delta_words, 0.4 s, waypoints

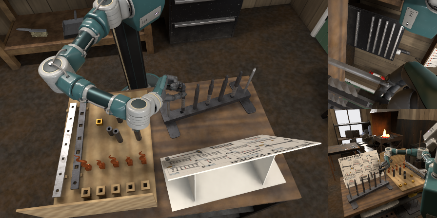R 40 634 468, 87 42 26, -30 3 95, 6, tips 16 36 125, 22 58 126, 4 57 126, -10 40 66, -22 39 60. Base. Camera 823, -3 85 53, 100 4 0

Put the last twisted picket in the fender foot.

R down 14 away 2 ccw 2 close 6t500521492i499490496m500491496r500500500l500500500 B499500499
